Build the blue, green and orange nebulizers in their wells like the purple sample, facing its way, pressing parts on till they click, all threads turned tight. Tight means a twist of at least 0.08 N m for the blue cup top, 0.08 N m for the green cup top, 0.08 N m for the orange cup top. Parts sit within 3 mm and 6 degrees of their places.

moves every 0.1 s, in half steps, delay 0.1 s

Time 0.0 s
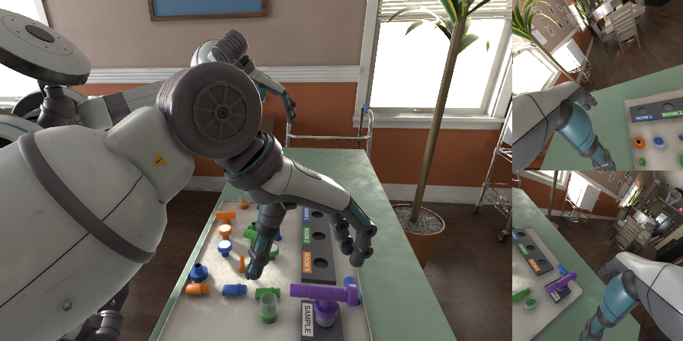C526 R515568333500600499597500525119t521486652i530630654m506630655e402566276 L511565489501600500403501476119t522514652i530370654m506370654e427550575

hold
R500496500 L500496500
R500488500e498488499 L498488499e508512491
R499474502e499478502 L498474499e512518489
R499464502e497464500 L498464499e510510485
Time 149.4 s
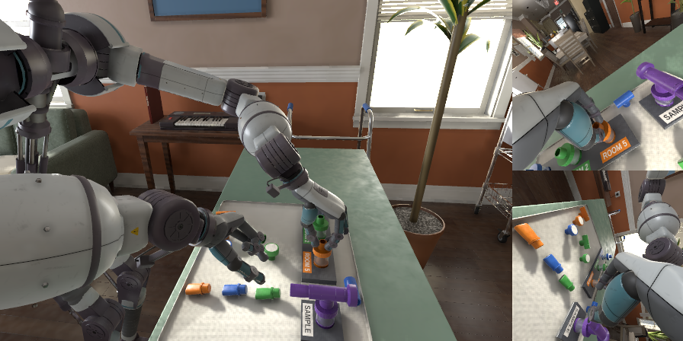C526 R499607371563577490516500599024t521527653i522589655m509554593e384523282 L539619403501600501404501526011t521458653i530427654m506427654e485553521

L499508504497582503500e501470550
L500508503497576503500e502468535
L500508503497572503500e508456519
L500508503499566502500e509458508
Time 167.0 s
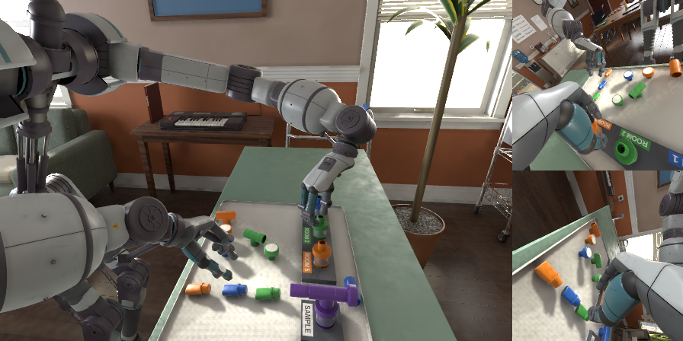C526 R481619386563577489516501599025t521527653i522589655m509554593e380534283 L539609423502600500570499571034t521469653i530415655m506415654e489539522

R500500500 L498498578497436500500e461496633
L498498581497436500500e456490627
L498500581499436502500e453486619
L498500581499436502500e450482609
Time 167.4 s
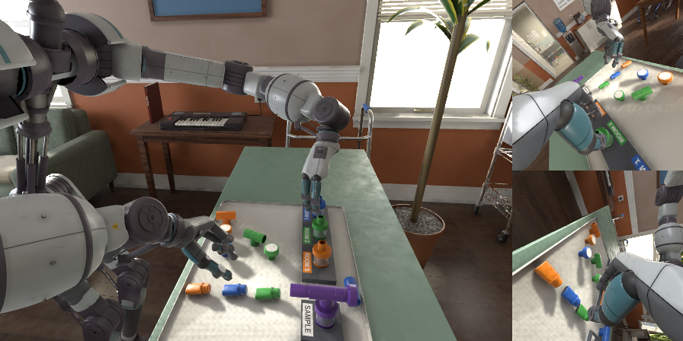C526 R481619386563577489516501599025t521527653i522589655m509554593e380534283 L538609439502600500531499595034t521469653i530415655m506415654e482538549

L498496578497438500500e448476602
L498498578498438499500e447472594
L498498578498436499500e448472584
L499496577500436500500e448470576
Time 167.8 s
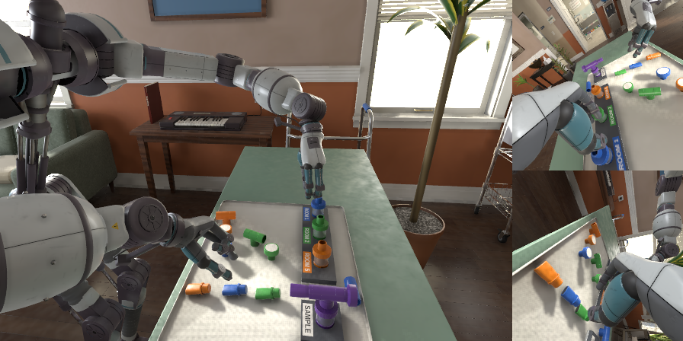C526 R481619386563577489516501599025t521527653i522589655m509554593e380534283 L538609455501600500485500599034t521469653i530415655m506415654e471533571

L499498577499438502500e450474568
L497500577499438502500
L499496577500436500500
L499496577500436500500
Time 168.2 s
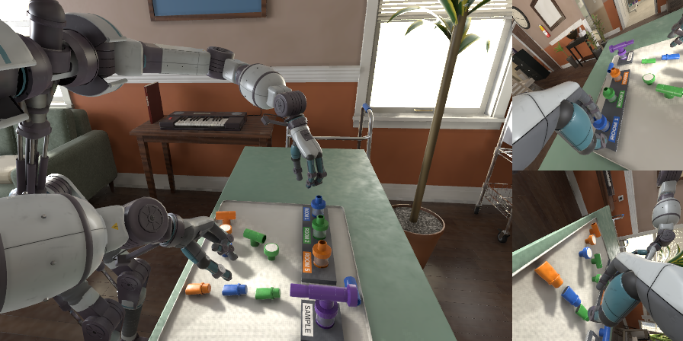C526 R481619386563577489516501599025t521527653i522589655m509554593e380534283 L538608471500600500443500582034t521469653i530415655m506415654e461528585

L498498576500438500500
L498498578500438500500
L498500576501438498500
L500498570501442498500e472500521
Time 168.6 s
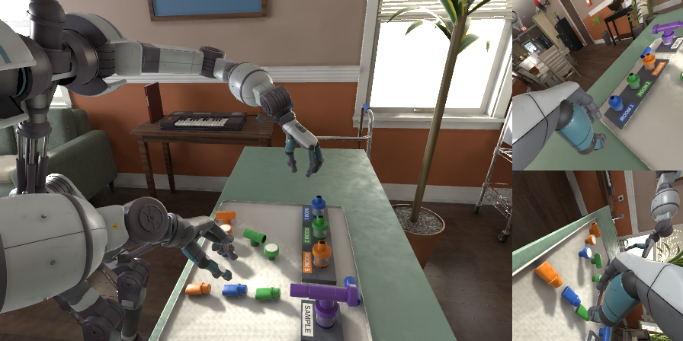C526 R481619386563577489516501599025t521527653i522589655m509554593e380534283 L537607487500600499413501549034t521469653i530415655m506415654e451528594

L499500558502450501500
L501498540502466501500
L500502526502480501500
L501500511503490500500
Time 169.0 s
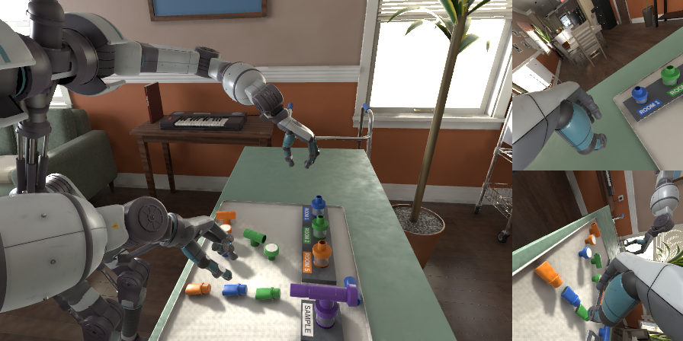C526 R481619386563577489516501599025t521527653i522589655m509554593e380534283 L537607500500600499401501516034t521469653i530415655m506415654e446529598

hold
hold
hold
R497508500502498501500
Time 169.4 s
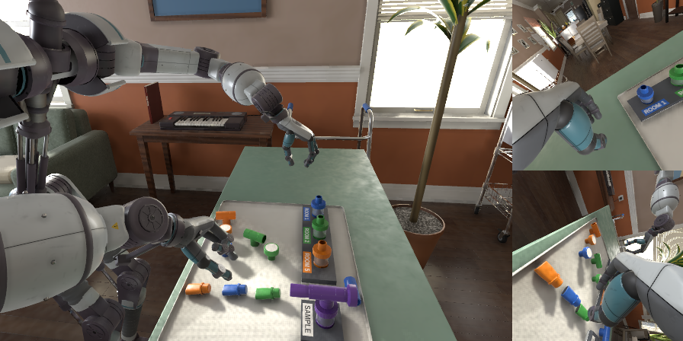C526 R481619386563577489516501599025t521527653i522589655m509554593e380534283 L537607501501600500401501512034t521469653i530415655m506415654e445529598

R494516501
R498528499501498498500
R506540499
R511550499
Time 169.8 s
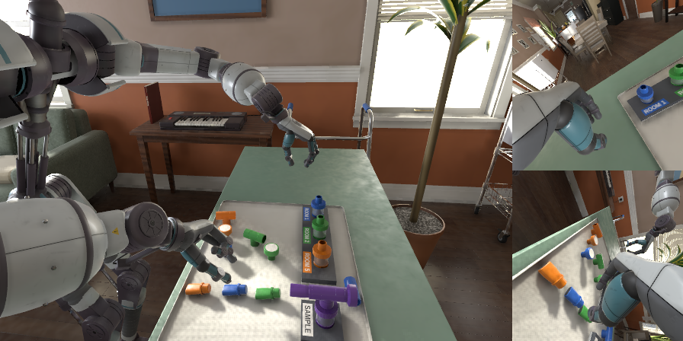C526 R481622386563577490515500599025t521527653i522589655m509554593e380535283 L537607501501600500401501512034t521469653i530415655m506415654e446529598

R516556500
R514552499
R511544499
R508530499
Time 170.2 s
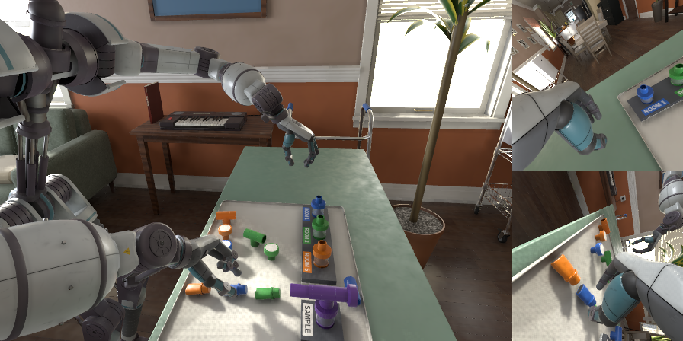C526 R484633385564577491515500599025t521527653i522589655m509554593e383541285 L537607501501600500401501512034t521469653i530415655m506415654e446529598

R506520499
hold
hold
R500500500
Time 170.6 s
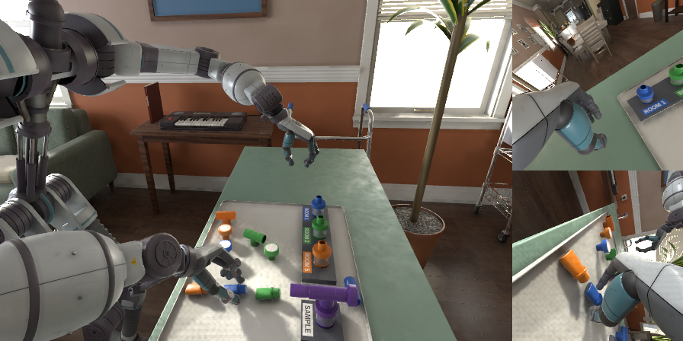C526 R485638385564576491515500599025t521527653i522589655m509554593e384544286 L537607501501600500401501512034t521469653i530415655m506415654e446529598

hold
Rt500503500i500498500 Lt500502500i500498500m500498500
Rt500506500i500494500 Lt500504500i500496500m500496500
hold
Rt500505500i501494500
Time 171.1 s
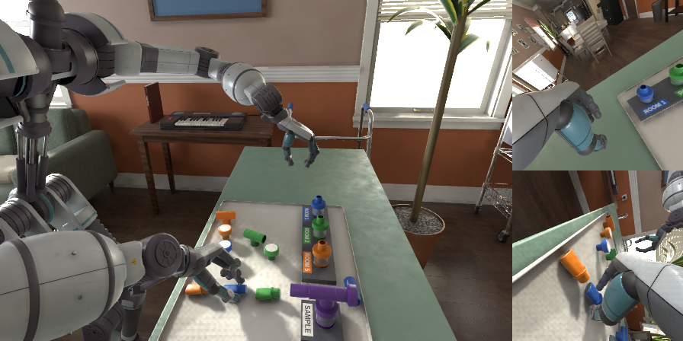C526 R485638385564576491515500599019t521530653i522585655m509554593e384544286 L537607501501600500401501512039t521472653i530412655m506412654e446529598

Rt500504500i501494500
Rt500504500i501494500
Rt500504500i500494500
Rt500503499i500496499
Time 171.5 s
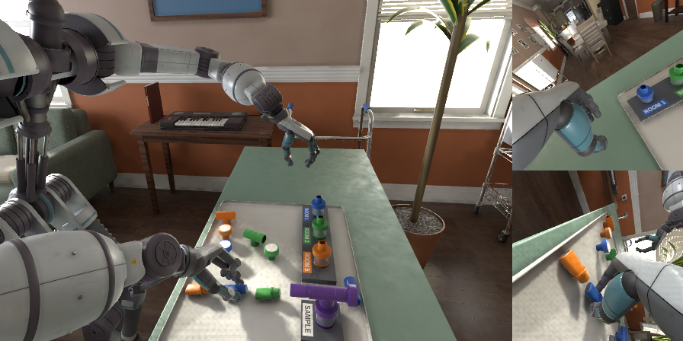C526 R485638385564576491515500599012t521534653i523580655m509554593e384544286 L537607501501600500401501512042t521473653i530411655m506411654e446529598

Rt501510497i502489496m500500497
Rt502517495i503483494m500499496
R500498497t502518495i503483494
R499486492t502518495i503483495m500500496 L500502490
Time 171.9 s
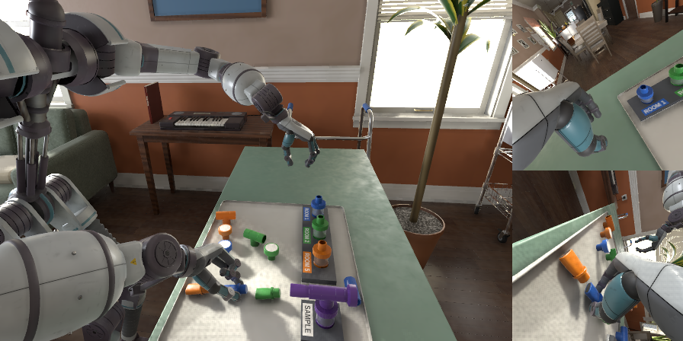C526 R485638385564576491515500599010t521536653i524578654m509554590e384544286 L537607501501600500401501512042t521473653i530411655m506411654e446529598

R497468482m500500496 L502502476
R492438462498500496500i502483495m500500496 L505502453
R490412443499500492500m500500496 L509502432
R486398432499500492500 L511504411e560514445
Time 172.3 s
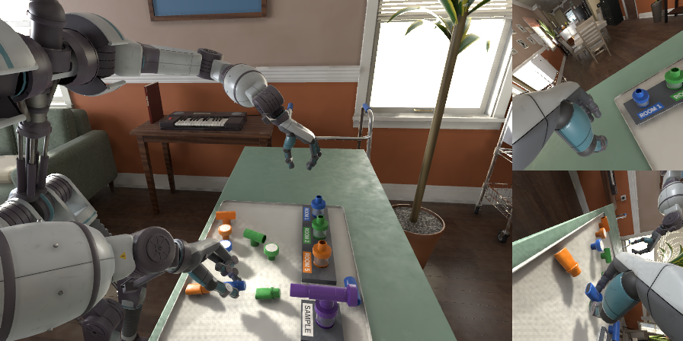C526 R484629380565575490515501599009t521536653i524578655m509554585e381538284 L538607494500600500401500512042t521473653i530411655m506411654e449530596

R487396430499502492500m500500496 L511504398e567514433
R490418446499502494500 L513504392e568518426
R493446464500500497500m500501497 L513506392e564520421
R498476483 L515508393e560522417
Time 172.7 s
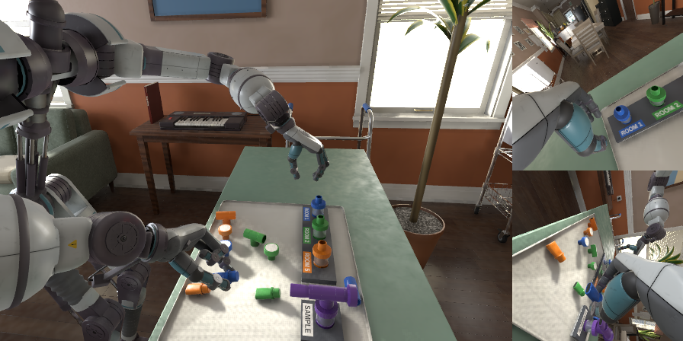C526 R481610367569571489515500599009t521536653i523578655m509554581e366523280 L540608474500600500401500512042t521473653i530411655m506411654e462534582

R502490491 L516506392e557520415
Rm500501499 L513506392e553518412
R500502500 L511508391e549518411
L513502392e544516407
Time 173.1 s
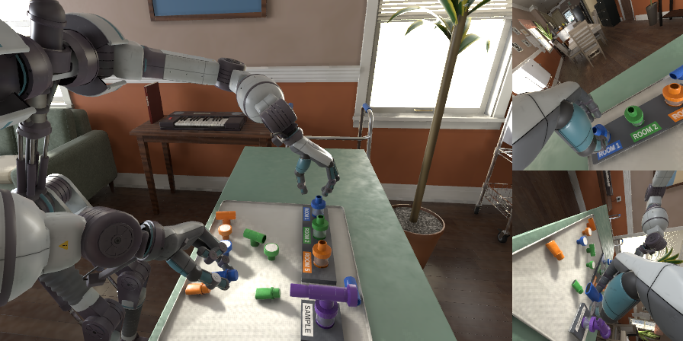C526 R481608366569571489515500599010t521536653i523578655m509555579e363520279 L543610451500600500401500512042t521473653i530411655m506411654e474538565

L513504392e540514406
L512506394e536514405
L512506394e533512403
L513506392498500499500e528512402
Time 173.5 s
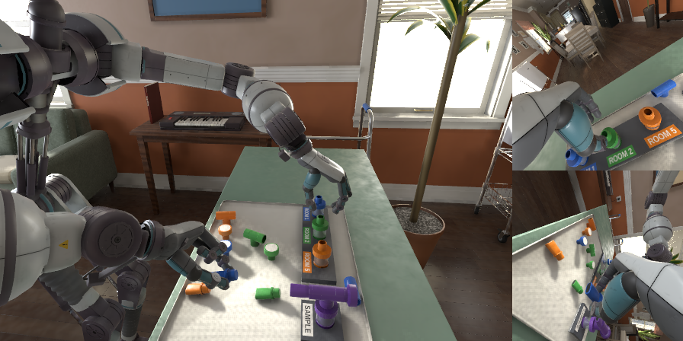C526 R481608366569571489515500599010t521536653i523578655m509556579e363520279 L546611429500600500401500512042t521473653i530411655m506411654e483541545

L513504392e524510398
L513506392e519510397
L513504392e513508395
L512510394e509510394
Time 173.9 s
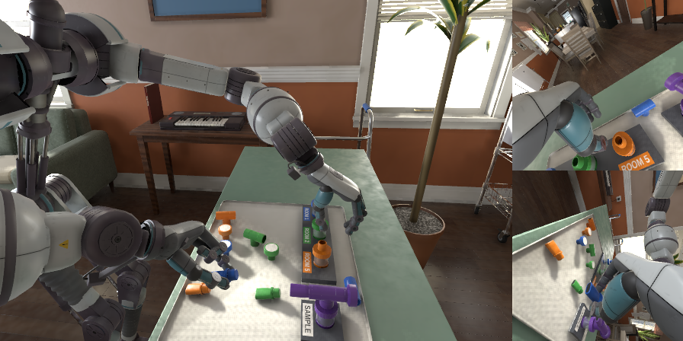C526 R481607366569571489515500599010t521536653i523578655m509556579e363520279 L549612406500600500401500512042t521473653i530411655m506411654e488543523

L513512395e503508394
L512526406e497514402
L509534422e494518415
L506532445
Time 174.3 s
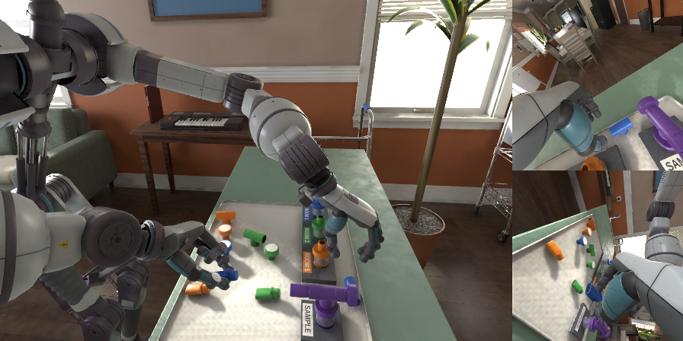C526 R481608366569571489515500599010t521536653i523578655m509556579e363520279 L552615385500600500401500512042t521473653i530411655m506411654e489545501

L504526467498500499500
L503510487
hold
hold
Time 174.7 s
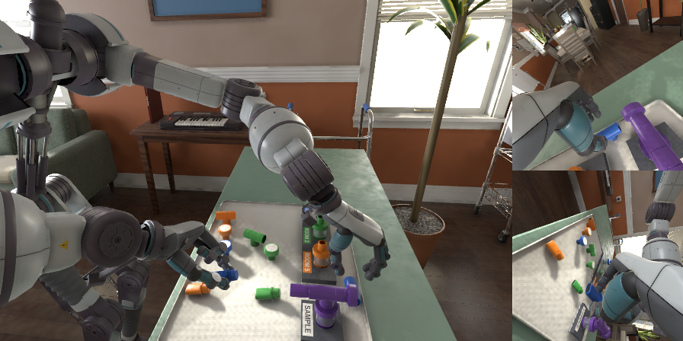C526 R481607366569571489515500599010t521536653i523578655m509556579e363520279 L552619379500600500401500512042t521473653i530411655m506411654e488548492

hold
L501506496
L503512493
L502522491
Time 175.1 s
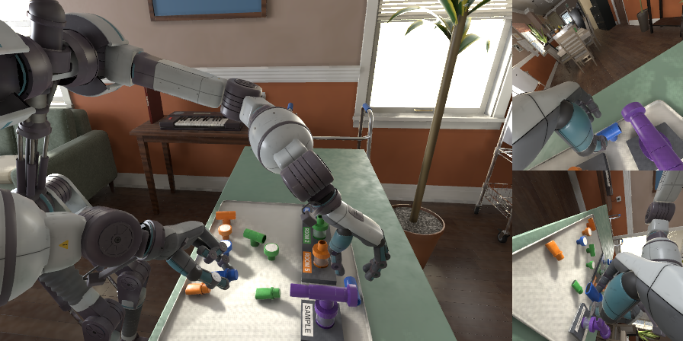C526 R481608366569571489515500599010t521536653i523578655m509556579e363520279 L552620378500600499401500512042t521473653i530411655m506411654e488548492

L502530494
L499542494
L500548497e492518488
L500544500
